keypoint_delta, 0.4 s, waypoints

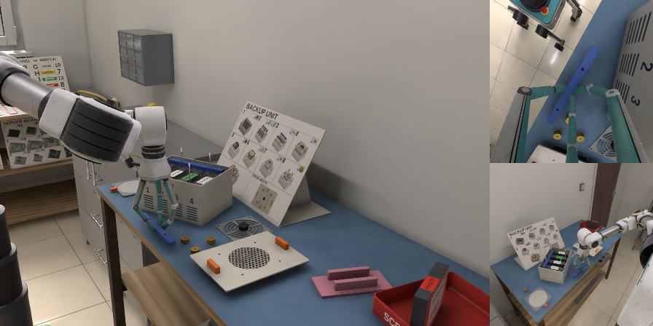R -229 614 1171, 0 100 0, 83 0 55, 12, tips 0 -17 199, 8 7 197, -8 7 198. Base. Camera 1463, 0 35 94, 100 -1 0

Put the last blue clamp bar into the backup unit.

R501488500510500507489501494t500512497i494494497m506494497 B500500500
